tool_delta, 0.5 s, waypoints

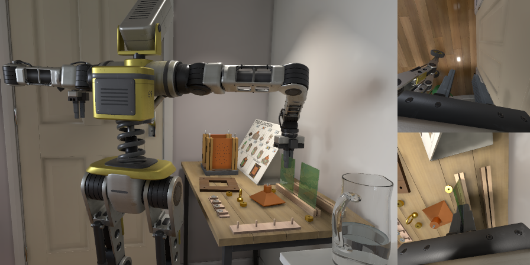R 373 292 1130, 0 100 -1, 98 0 18, 3. L -583 128 1381, 0 100 0, 13 0 99, 39. Base. Camera 1199, 0 14 99, 100 -2 0

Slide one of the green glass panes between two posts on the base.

R500500479501501500498 L500500501 B500500500
